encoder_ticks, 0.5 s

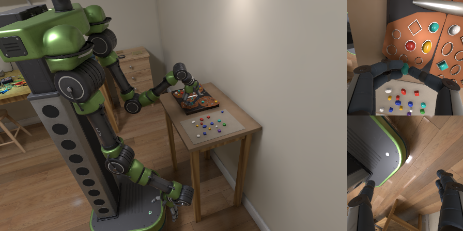R joints 17 0 57 15 -112 24, 257 -248 456, -29 8 -95, 73 -63 -28, 126, tips 0 -75 146, 12 74 147, -12 74 147. L joints -9 7 121 -14 -94 -162, 508 178 827, -6 -2 -100, 97 25 -6, 9, tips 0 14 129, 12 -12 131, -12 -11 131. Torso joints 500. Base. Camera 329 -868 1505, 5 81 -58, 99 -12 -9
2242,2049,2698,2221,777,2318,126,0,-75,146,12,74,147,-12,74,147,1949,2126,3426,1894,983,207,9,0,14,129,12,-12,131,-12,-11,131,500,0,0,2048

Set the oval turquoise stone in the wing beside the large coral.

2242,2049,2698,2221,777,2318,126,0,-75,146,12,74,147,-12,74,147,1969,2113,3437,1935,989,155,5,0,12,128,12,-11,131,-12,-10,130,500,0,0,2048
